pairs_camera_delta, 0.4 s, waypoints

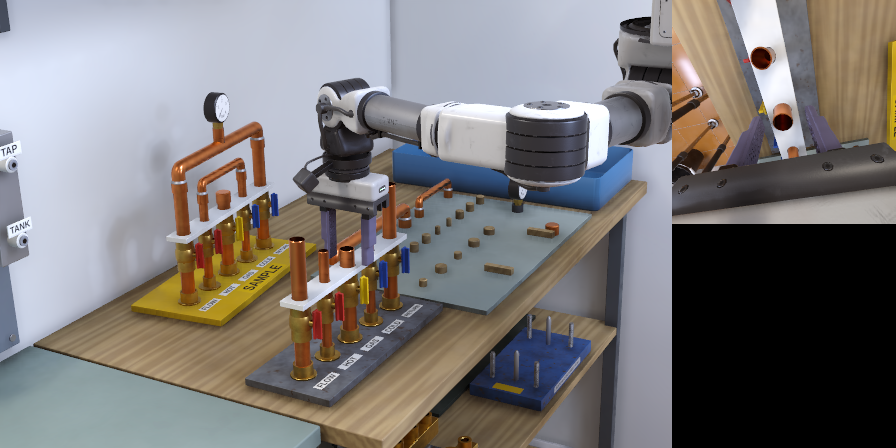R 19 42 1638, 2 94 35, -86 -16 49, 51. Base. Camera 756, -4 -94 -34

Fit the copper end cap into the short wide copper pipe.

position x=+13 y=-108 z=-19 rotation rx=-0.1 ry=+0.0 rz=+0.0
